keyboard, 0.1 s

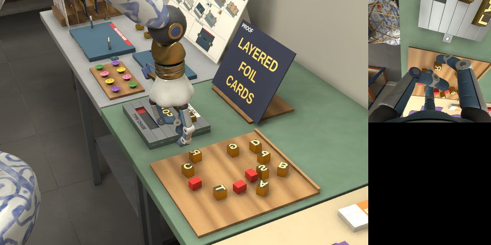R -47 627 920, 1 100 1, 99 -1 12, 36, tips 0 29 103, 21 12 147, -22 13 147. Base. Camera 689, -2 54 84, 100 4 0

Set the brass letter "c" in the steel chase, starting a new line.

> d4 f3 s18 q7 x1
